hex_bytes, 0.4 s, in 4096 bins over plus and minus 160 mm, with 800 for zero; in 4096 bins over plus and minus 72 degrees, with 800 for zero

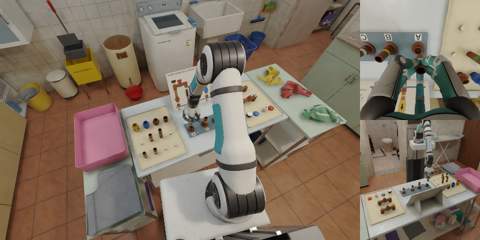R 75 841 586, 0 100 0, -85 0 52, 19, tips 0 -16 146, 18 -5 146, 11 15 147, -10 14 146, -15 -5 146. Base. Camera 978, 0 82 57, 100 0 0

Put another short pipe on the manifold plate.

7D87CD8DF7FC8067FEF9E800800800800800800800800800800800800800800800800800800
